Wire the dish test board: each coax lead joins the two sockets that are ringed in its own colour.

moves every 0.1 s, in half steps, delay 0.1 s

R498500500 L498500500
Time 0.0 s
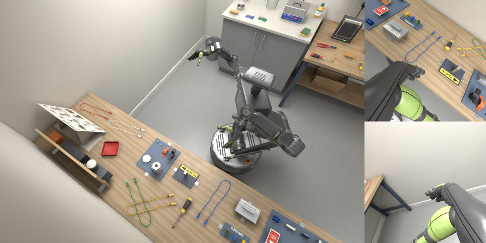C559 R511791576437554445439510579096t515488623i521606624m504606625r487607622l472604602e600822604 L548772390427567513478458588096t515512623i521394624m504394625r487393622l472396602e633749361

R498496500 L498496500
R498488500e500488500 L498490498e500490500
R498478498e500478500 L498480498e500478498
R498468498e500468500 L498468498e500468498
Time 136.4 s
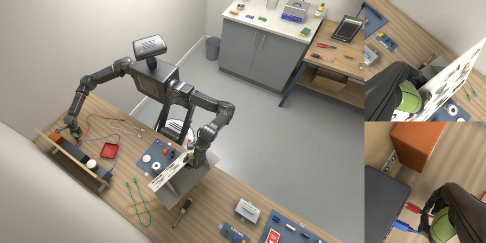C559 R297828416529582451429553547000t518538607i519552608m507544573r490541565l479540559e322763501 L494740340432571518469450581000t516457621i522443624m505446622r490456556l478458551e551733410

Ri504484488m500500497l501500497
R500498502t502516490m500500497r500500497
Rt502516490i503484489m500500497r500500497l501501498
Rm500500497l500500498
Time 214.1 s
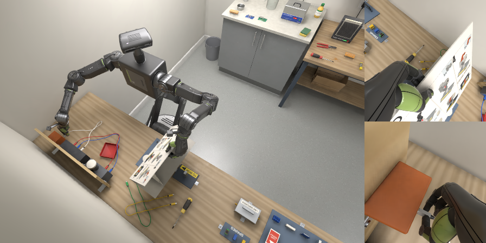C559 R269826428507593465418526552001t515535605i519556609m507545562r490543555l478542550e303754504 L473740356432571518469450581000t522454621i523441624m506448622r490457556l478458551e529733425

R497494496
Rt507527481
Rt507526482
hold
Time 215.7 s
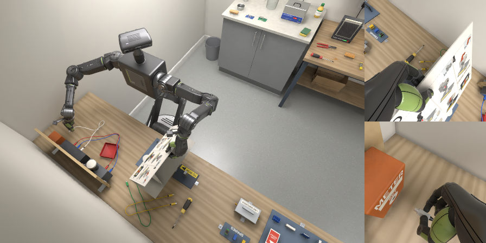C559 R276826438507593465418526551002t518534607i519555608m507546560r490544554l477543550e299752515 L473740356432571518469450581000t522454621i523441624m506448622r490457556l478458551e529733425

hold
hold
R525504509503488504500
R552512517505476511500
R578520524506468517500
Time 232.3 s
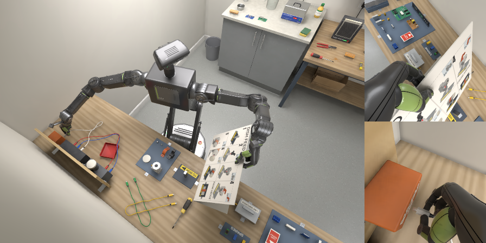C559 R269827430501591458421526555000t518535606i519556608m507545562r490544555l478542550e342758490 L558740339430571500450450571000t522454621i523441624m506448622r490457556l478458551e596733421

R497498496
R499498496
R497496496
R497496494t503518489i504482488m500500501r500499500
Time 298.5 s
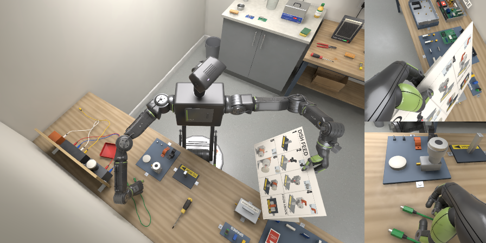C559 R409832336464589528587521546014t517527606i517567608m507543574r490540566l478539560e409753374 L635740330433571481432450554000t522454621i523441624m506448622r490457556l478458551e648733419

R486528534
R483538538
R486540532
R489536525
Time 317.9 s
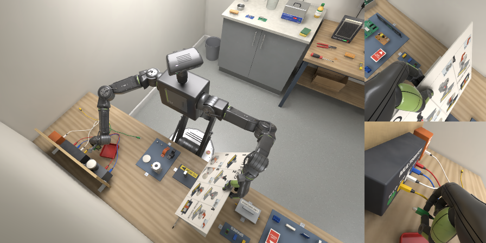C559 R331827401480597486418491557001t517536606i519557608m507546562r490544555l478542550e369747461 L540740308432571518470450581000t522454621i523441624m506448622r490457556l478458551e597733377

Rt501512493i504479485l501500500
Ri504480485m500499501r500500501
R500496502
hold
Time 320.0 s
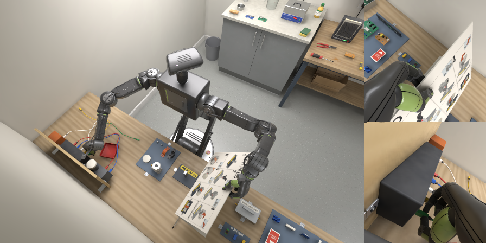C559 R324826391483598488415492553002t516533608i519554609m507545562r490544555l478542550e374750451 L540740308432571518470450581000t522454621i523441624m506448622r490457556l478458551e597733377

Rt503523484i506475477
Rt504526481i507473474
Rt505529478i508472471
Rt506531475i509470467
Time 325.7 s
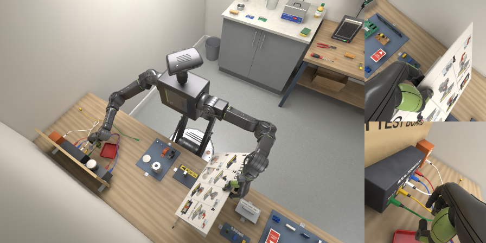C559 R336816402482597486411489545013t517527607i517567608m506543574r490540566l479539560e374777473 L540740307432571518470450581000t522454621i523441624m506448622r490457556l478458551e597733377

R587490543491426509500
R591490546489420505500
R589494545488420498500
R585502543489420493500
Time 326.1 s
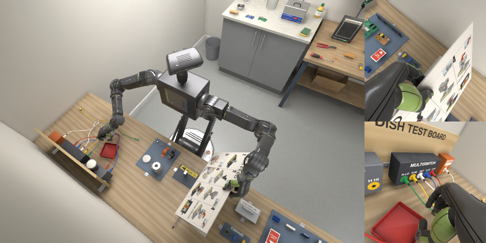C559 R354814410487595471401484493013t517527607i517567608m506543574r490540566l479539560e372773499 L540740308432571518470450581000t522454621i523441624m506448622r490457556l478458551e597734377

R582510541492420487500
R578524540496420485500
R574536540498422484500
R562542534500434484500
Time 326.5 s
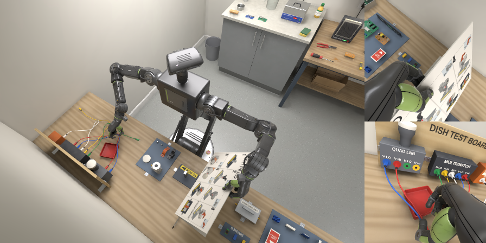C559 R373818418513593467421490439013t517527607i517567608m506543574r490540566l479539560e374756521 L540740308432571518470450581000t522454621i523441624m506448622r490457556l478458551e597733377

R547544528502444486500
R541546523503450488500
R538544521503454488500
R536542519503458490500
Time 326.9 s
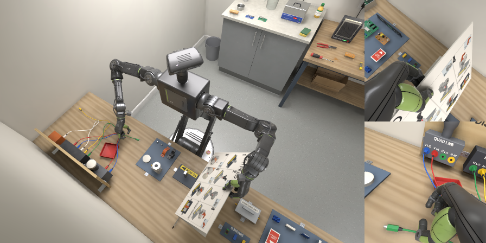C559 R385827424533592478451497413013t517527607i517567608m506543574r490540566l479539560e375751525 L540740308432571518470450581000t522454621i523441624m506448622r490457556l478458551e597733377

R525530513501470494500
R511512507500486498500
R503502504
hold
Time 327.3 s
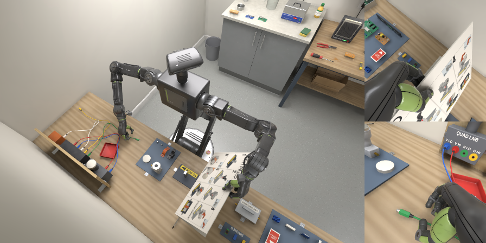C559 R389833426539591486467499406013t517527607i517567608m506543574r490540566l479539560e374753523 L540740308432571518470450581000t522454621i523441624m506448622r490457556l478458551e597733377

hold
hold
R517512496e495506489
R532526488e494522481
R536532484500502500500
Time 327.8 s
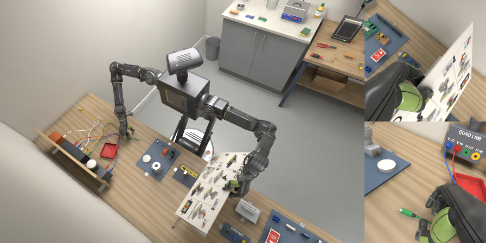C559 R392835426540591486467500406013t517527607i517567608m506543574r490540566l479539560e374754523 L540740308432571518470450581000t522454621i523441624m506448622r490457556l478458551e597733377

R532536490
R521536495
R512530498
R506516499
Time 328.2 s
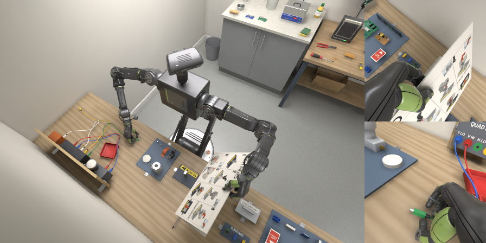C559 R398843423540591486466500406013t517527607i517567607m506543574r490540566l479539560e374763519 L540740308432571518470450581000t522454621i523441624m506448622r490457556l478458551e597733377

hold
R501506504500500500500i500501501
Rt500505500i500496501
hold
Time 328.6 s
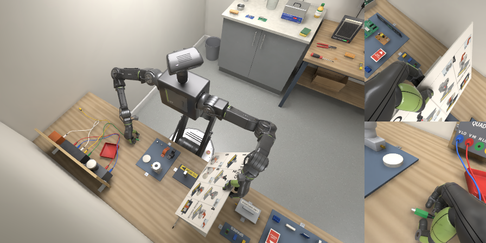C559 R398843423539591485466499406013t517527606i517566607m506543574r490540566l479539560e374763518 L540740308432571518470450581000t522454621i523441624m506448622r490457556l478458551e597733377

hold
R499506504i501495500
Rt500502500
Rt500502500i501496500
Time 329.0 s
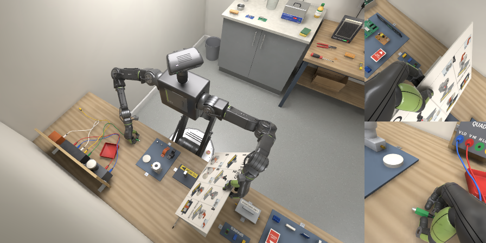C559 R398843423539591485466499406006t518531606i518561607m506543574r490540566l479539560e374763518 L540740308432571518470450581000t522454621i523441624m506448622r490457556l478458551e597733377

Rt500503501i500496501
Ri500496501
Rt500501499i500499499
Rt500507496i501494496m500500497r500500498l500501498
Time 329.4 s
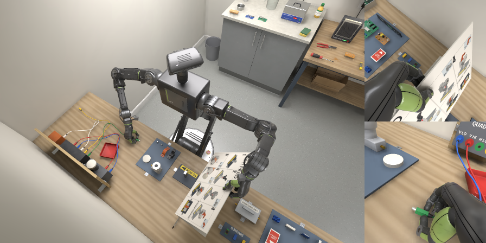C559 R398843423540591485466499406003t518533607i519558608m506543574r490540566l479539560e374763518 L540740308432571518470450581000t522454621i523441624m506448622r490457556l478458551e597733377

Rt501512493i502489493r500500497l501500497
Rt501513493i502488493m500500497l501500497
Rt501513494i502488494m500500497r500500497l501500497
Rt501511495i502489495m500500497r500500497
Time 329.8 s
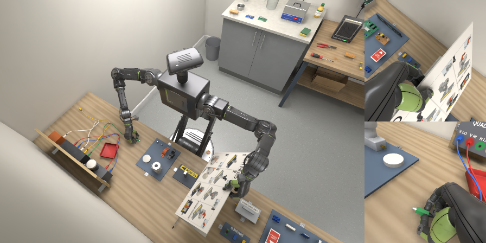C559 R399843423540591485466499406001t518535605i519558606m506543571r490540563l479539557e374763518 L540740308432571518470450581000t522454621i523441624m506448622r490457556l478458551e597733377

Rm500500497r500500497l500500498
Rm500500497r500500497l500500498
Rt500508497i501492497m500500497
R497498506t500505498i501494498m500501498r499501499l500501499
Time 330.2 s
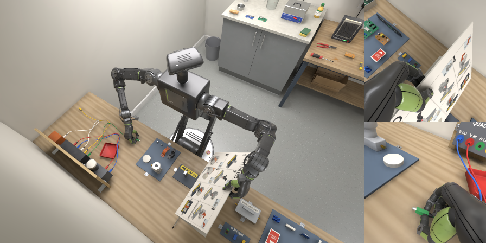C559 R399843423540591485466499406001t518535605i519557606m506544567r490540559l479539554e374763518 L540740308432571518470450581000t522454621i523441624m506448622r490457556l478458551e597733377

R491474507502502500500t499502500i500497500m500500501r499501501l500501501
R485442508506508499500m500500503r500501502l500500502
R481406504515526492500t500502499m500500504r500500503l500500502
R480384499526544485500t501505498i501495498
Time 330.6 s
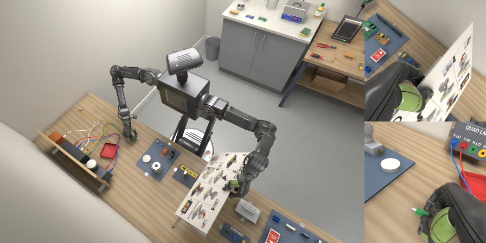C559 R396835424540591487461503408001t517534606i518557608m506544568r490541560l479540555e374759520 L540740308432571518470450581000t522454621i523441624m506448622r490457556l478458551e597733377

R478376495531554482500i501494497m500500501r500500501
R475376493533560478500t500506497
R468388484529564477500t500507497i501493496
R463404473523568479500i501492496
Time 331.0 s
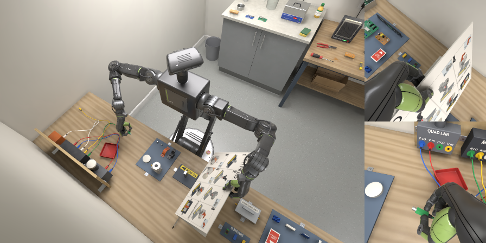C559 R392809422548587487430529435001t518535606i518557608m506544569r490541562l478540556e373751521 L540740308432571518470450581000t522454621i523441624m506448622r490457556l478458551e597733377

R454422462518570482500t501508496
R448436451516572484500t501509496i502491495
R445458443512572485500i502490494e479520411
R442482434510572487500t501510495
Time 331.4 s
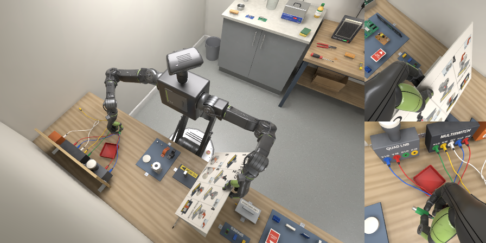C559 R382793412550582472413546482000t518535606i518557608m506544569r490541562l478540556e369756508 L540740308432571518470450581000t522454621i523441624m506448622r490457556l478458551e597733377

R443522428509568489500i502489493
R447560425509562493500
R452586429506552497500t501512494i503488492r500500499
R458596434506544499500
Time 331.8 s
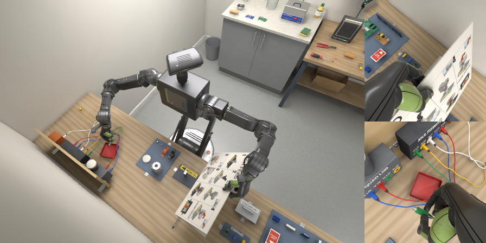C559 R369800396539581456419553527000t518535606i518557608m506544569r490541562l478540556e367762488 L540740307432571518469450581000t522454621i523441624m506448622r490457556l478458551e597733377

R463596443504534499500i503487492m500500499
R468592452504524499500t501513493i503486491
R474578464502514500500
R483562476t501515492i503485490l501500499
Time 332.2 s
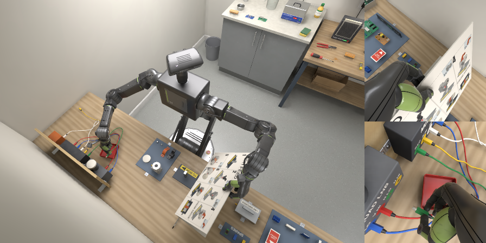C559 R361820383530582452429553547000t518535606i518557608m506544568r490541561l478540556e371771473 L540740307432571518470450581000t522454621i523441624m506448622r490457556l478458551e597733377

R491534489
hold
R499500504t502516491i503483489m500500499r500501499
Rt502517490i503483488m500501498r500501498l500500499
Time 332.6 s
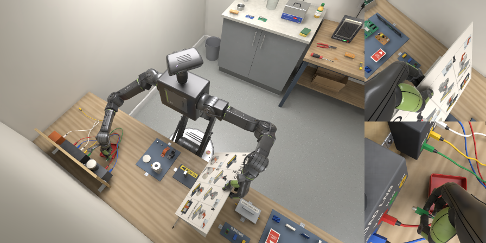C559 R360827381529582451429553547000t518536606i519557608m506544568r490541561l479540555e374774469 L540740308432571518470450581000t522454621i523441624m506448622r490457556l478458551e597733377

Rt502516491i503484489m500500497r500501497l500501498
Rm500500497
R495498495m500500497r499501498l500501498
R482494480500496498500m500501498r499501498
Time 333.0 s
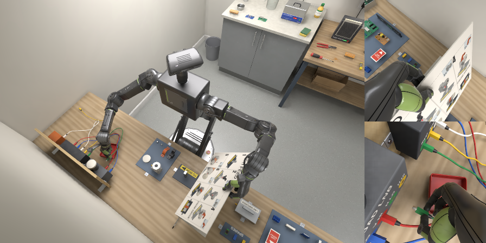C559 R360827381529582451429553547000t518536606i518557608m506544565r490542558l479541553e374774469 L540740308432571518470450581000t522454621i523441624m506448622r490457556l478458551e597733377

R476492467502494498500e507482457
R476494465
R479496471500498500500
R486498484
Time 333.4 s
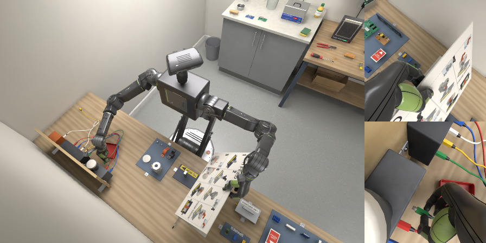C559 R355826374531583453428553546000t518536606i518557608m506545563r490543557l478542552e375771461 L540740307432571518470450581000t522454621i523441624m506448622r490457556l478458551e597733377

R491496493
R495496495
R495496493t502517490i504482487m500500499r500501499l500500499
R493496491t503520487i505479484
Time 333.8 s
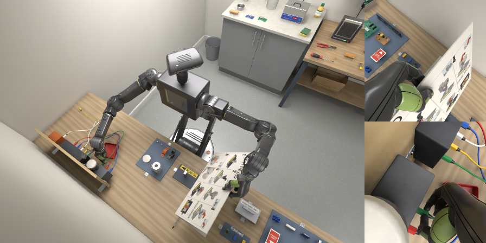C559 R353826372531583453428553546000t518536606i518557608m506545563r490543557l478542552e376771458 L540740308432571518470450581000t522454621i523441624m506448622r490457556l478458551e597734377

R493496491t504523485i506477482
Rt504524484i506477481
Ri506476480m500500501
Rr500499501l501500501
Rt504525483i506475479
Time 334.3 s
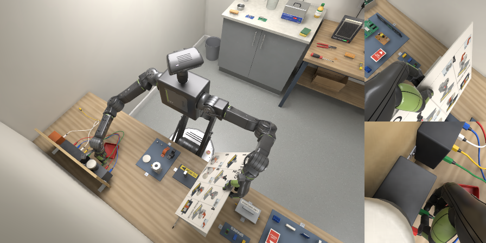C559 R353826371531583454428553546000t517536606i518557608m506545563r490543556l478542551e377770456 L540740308432571518470450581000t522454621i523441624m506448622r490457556l478458551e597733377

Rm500500501
R495496493t505526482i507475478
R495496491
R493496491t505526481i507474477
R491494489
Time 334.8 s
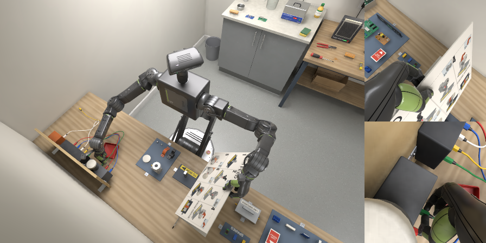C559 R353826371531583454428553546000t517536606i518558608m506545564r490542557l479542552e377770456 L540740308432571518470450581000t522454621i523441624m506448622r490457556l478458551e597733377

R492494487t505527480i507473475
R493494489
R493494491t506528479i507472474
hold
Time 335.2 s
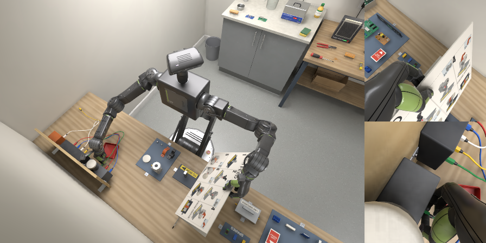C559 R352826370531583454429553546000t516537606i518558608m506545564r490542557l479542552e377770455 L540740308432571518470450581000t522454621i523441624m506448622r490457556l478458551e597733377

Ri508471473m500500499
hold
Rt506529478i508470472r500501499
hold
Rt507529476i509470470l500500499
hold
Rt505523484i506474479
R493496495t502508496i502489495l500500501
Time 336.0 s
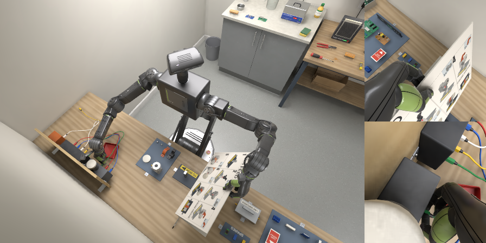C559 R353826370531583454428553546000t516538606i518559608m506545563r490543556l478542551e377770454 L541740308432571518470450581000t522454621i523441624m506448622r490457556l478458551e597733377

R494496497t500499500i500501500
R496496498t500497500i500503500
Rt500495500i499505500
Rt501488501i499510500m500499505r500498504l501499503
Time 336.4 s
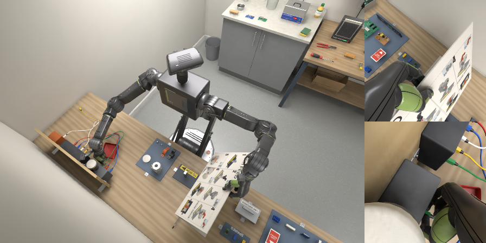C559 R352826369531583453428553545001t516537606i518560608m506545563r490543556l478542552e377770455 L540740308432571518470450581000t522454621i523441624m506448622r490457556l478458551e597733377

R501494508t501491500i499506499m500498507r500499504l500499503
R501482522t501495500m500499507r500497504l501498505
R501472536m500500506r500499505l500500503
R509470554i500499500r500499505l500500503
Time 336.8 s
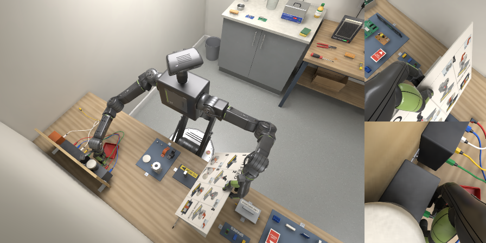C559 R352824370531583453428553545014t517526606i517568608m506543570r490541560l478540555e376770456 L540740307432571518470450581000t522454621i523441624m506448622r490457556l478458551e597734377

R520474563r500500504l500500502
R523478561m500500501
R518480549r500500501
R511490528l501500501
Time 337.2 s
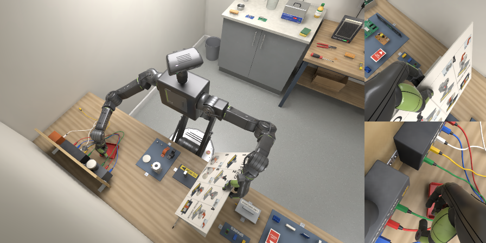C559 R355819382531583453428553545014t517527606i517567608m506543573r490540565l478540558e372770470 L540740308432571518470450581000t522454621i523441624m506448622r490457556l478458551e597734377

R503496510
Rl501499501
hold
R499498504500496500500
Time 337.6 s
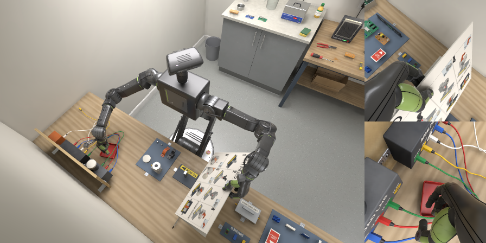C559 R357817386531583453428553545014t517527606i517567608m506543574r490540566l479539559e371769473 L540740307432571518470450581000t522454621i523441624m506448622r490457556l478458551e597733377

R497496512504480501500
R493496523508462501500e493484511
R492496531512444502500e490478517
R491494537514432504500
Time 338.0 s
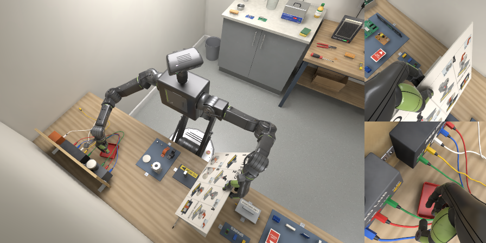C559 R356817388537584461422551536014t517527606i517567608m506543574r490540566l479539560e370768474 L540740308432571518470450581000t522454621i523441624m506448622r490457556l478458551e597733377

R491494539513426506500
R493494539513424508500
R495494540513424510500
R497494540511426511500
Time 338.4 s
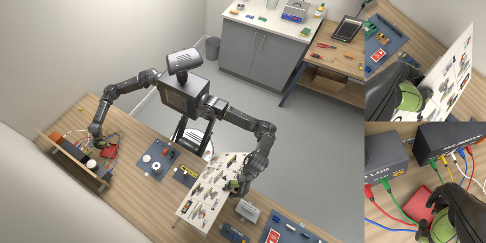C559 R355817397545589492411545495014t517527606i517567608m506543574r490540566l479539560e368764479 L540740308432571518470450581000t522454621i523441624m506448622r490457556l478458551e597733377

R497496540508426513500
R499496542506424513500
R498496544506424515500e494482544
R498496546504426515500e496480548
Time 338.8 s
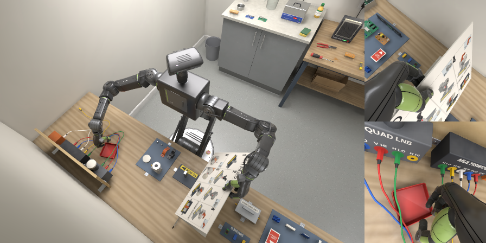C559 R354816406532592521422538450014t517527606i517567608m506543574r490540566l479539560e367762485 L540740308432571518470450581000t522454621i523441624m506448622r490457556l478458551e597733377

R500494546502426514500
R500496546498424516500
R500498548496426516500
R500496550496426514500
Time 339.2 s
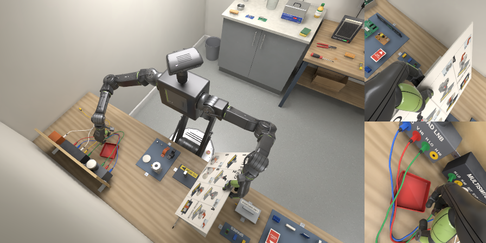C559 R353815416504594533456531416014t517527606i517567608m506543574r490540566l479539560e367758497 L540740308432571518470450581000t522454621i523441624m506448622r490457556l478458551e597733377

R499496552494424513500
R499496552490424513500
R499496552489426511500
R498496550487430510500
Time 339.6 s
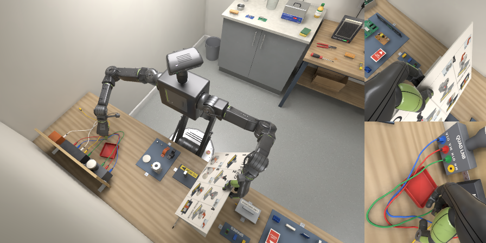C559 R351815426476594523504524403014t517527606i517567608m506543574r490540566l479539560e370752513 L540740308432571518470450581000t522454621i523441624m506448622r490457556l478458551e597733377

R496496544487438508500
R498496534489452505500
R497498520494472501500
hold
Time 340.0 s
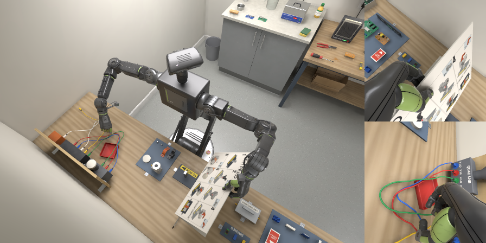C559 R351814434464593501545518412014t517527606i517567608m506543574r490540566l479539560e374746524 L540740308432571518470450581000t522454621i523441624m506448622r490457556l478458551e597733377

hold
hold
hold
hold
